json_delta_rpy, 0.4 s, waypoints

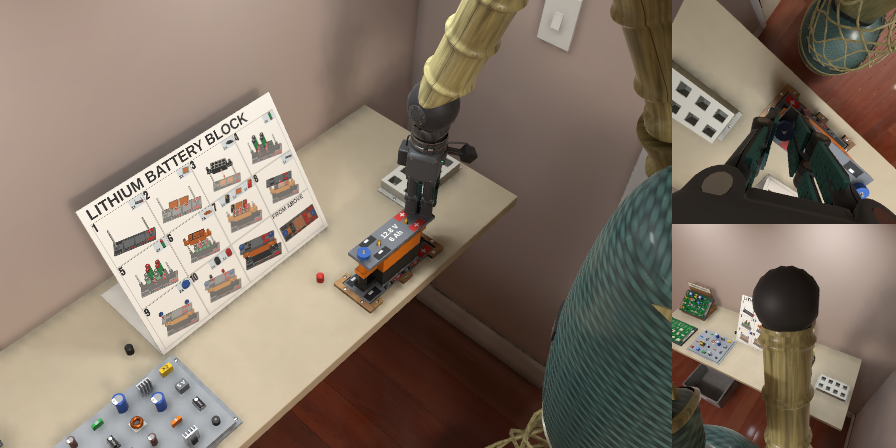R 492 -234 976, 0 0 -100, -9 100 0, 22. Camera 238 683 1964, 28 -60 -75, -91 -42 0

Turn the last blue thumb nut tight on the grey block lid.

{"arm": {"position": {"x": -0.2, "y": 0.1, "z": 7.1}, "rotation": {"roll": -0.4, "pitch": 0.4, "yaw": 32.8}, "grip": 0.29}}
